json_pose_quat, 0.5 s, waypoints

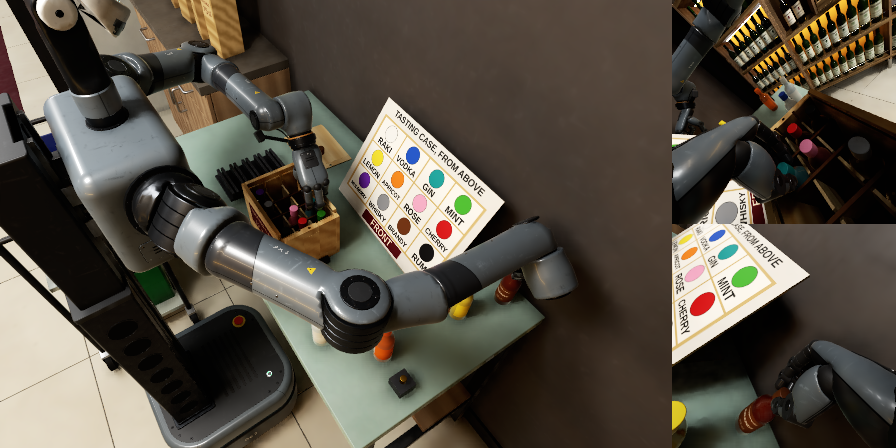R 647 -491 131, 14 8 -99, 83 53 16, 11, tips 17 31 123, 24 57 124, 6 60 124, -13 41 58. L 378 -73 136, 1 0 -100, 17 99 0, 15, tips 17 -30 124, 25 -60 124, 6 -63 124, -14 -43 56. Base. Camera 34 -705 911, 35 53 -77, 83 -56 -1
{"right": {"position": [0.647, -0.491, 0.131], "rotation": [0.041, 0.480, 0.874, 0.070], "gripper": 0.011, "thumb": [0.017, 0.031, 0.123], "index": [0.024, 0.057, 0.124], "middle": [0.006, 0.060, 0.124], "ring": [-0.013, 0.041, 0.058]}, "left": {"position": [0.378, -0.073, 0.136], "rotation": [0.007, 0.085, 0.996, 0.001], "gripper": 0.015, "thumb": [0.017, -0.030, 0.124], "index": [0.025, -0.060, 0.124], "middle": [0.006, -0.063, 0.124], "ring": [-0.014, -0.043, 0.056]}, "base": [0.000, 0.000, 0.000]}

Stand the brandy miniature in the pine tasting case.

{"right": {"position": [0.609, -0.540, 0.165], "rotation": [0.041, 0.480, 0.873, 0.071], "gripper": 0.000, "thumb": [0.018, 0.047, 0.119], "index": [0.023, 0.050, 0.122], "middle": [0.006, 0.051, 0.120], "ring": [-0.013, 0.042, 0.056]}, "left": {"position": [0.389, -0.040, 0.191], "rotation": [0.007, 0.051, 0.999, 0.001], "gripper": 0.034, "thumb": [0.017, -0.021, 0.123], "index": [0.026, -0.072, 0.124], "middle": [0.006, -0.073, 0.124], "ring": [-0.014, -0.040, 0.064]}}
